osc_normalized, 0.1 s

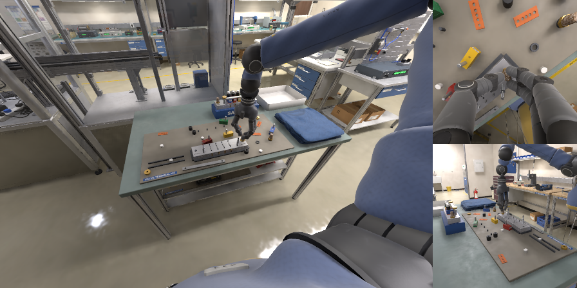R 646 -353 88, 0 0 -100, -77 -63 0, 2, tips 0 -12 176, 15 11 178, -15 14 177. Base. Head -19 44. Camera 133 -34 587, 68 -23 -70, -33 -95 0

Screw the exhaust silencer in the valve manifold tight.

[0.001, -0.004, 0.000, 0.001, -0.001, -0.299, 1.00, 0.000, 0.000, 0.000, 0.000, 0.000, 0.000, 0.000, 0.000, 0.000, 0.000, 0.000, 0.000, 0.000, 0.000]
